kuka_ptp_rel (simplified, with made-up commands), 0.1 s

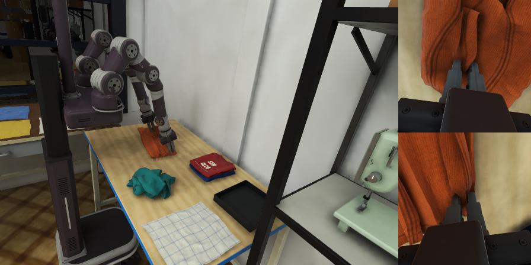R joints -14 33 86 46 -121 9 51, 434 -124 20, 34 -5 -94, 93 -11 34, 12. L joints 1 30 93 37 38 4 -137, 443 183 24, 28 -4 -96, -95 14 -29, 14. Torso joints 838. Base. Camera -194 -1191 711, 55 72 -41, 82 -56 11

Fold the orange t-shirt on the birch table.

R: PTP_REL {A1 -0.01, A2 -0.57, A3 0.03, A4 0.52, A5 0.10, A6 0.00, A7 -0.09}
R: GRIP(16.1)
L: PTP_REL {A1 0.00, A2 -0.61, A3 0.03, A4 0.56, A5 -0.10, A6 0.01, A7 0.10}
L: GRIP(17.7)
